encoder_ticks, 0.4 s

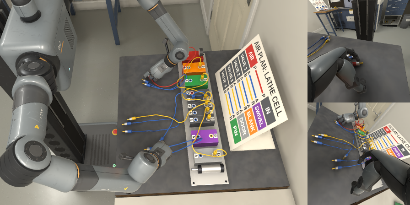R joints 84 102 -132 108 -17 24 77, 438 -348 120, 0 -1 -100, 57 82 -1, 39, tips 17 9 116, 27 84 117, 6 44 75, -13 40 67. L joints 77 33 -125 59 -38 75 69, 427 160 10, -24 41 -88, 75 66 10, 39, tips 17 -9 116, 27 -84 117, 6 -44 74, -13 -40 67. Torso joints 722. Base. Camera 451 -737 1137, -2 54 -84, 100 -4 -5
3007,3203,545,3278,1860,2326,2928,39,17,9,116,27,84,117,6,44,75,-13,40,67,2924,2418,625,2721,1619,2906,2836,39,17,-9,116,27,-84,117,6,-44,74,-13,-40,67,722,0,0,2048

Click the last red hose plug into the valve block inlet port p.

3006,3204,545,3278,1860,2326,2927,39,17,8,116,27,84,117,6,44,75,-13,40,67,2938,2353,616,2673,1582,2951,2770,39,17,-9,115,27,-84,117,6,-44,75,-13,-40,67,722,0,0,2048
